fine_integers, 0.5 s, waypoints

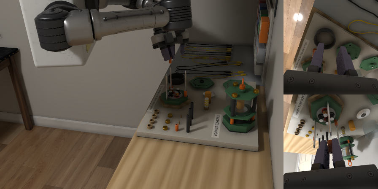R 377 137 213, 25 -37 -90, 83 56 0, 11. L 425 320 164, 0 0 -100, 100 10 0, 30. Base. Camera 339 -1117 728, -6 87 -48, 100 4 -6
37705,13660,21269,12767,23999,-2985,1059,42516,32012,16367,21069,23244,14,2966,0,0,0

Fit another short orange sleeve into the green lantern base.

37904,13814,13727,12783,24032,-2919,701,42508,32010,16369,21070,23244,12,2966,-3,-8,-1
